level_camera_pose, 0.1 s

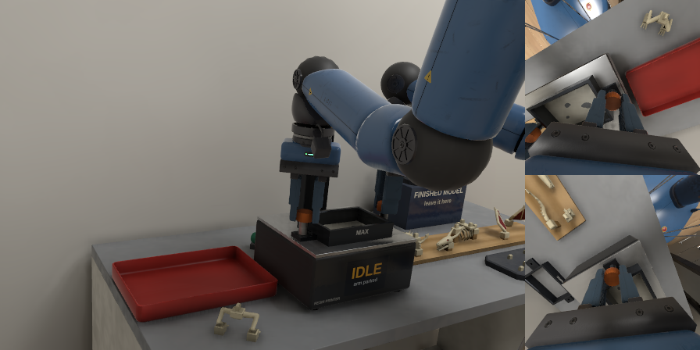R 250 271 918, 0 100 0, 15 0 -99, 26. L 92 272 831, 0 100 0, -99 0 13, 26. Base. Camera 420, 2 24 97, 100 -7 0
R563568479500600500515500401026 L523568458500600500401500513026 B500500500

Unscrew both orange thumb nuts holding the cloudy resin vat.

R562568479500600500558500419000 L523568457500600500406500466000
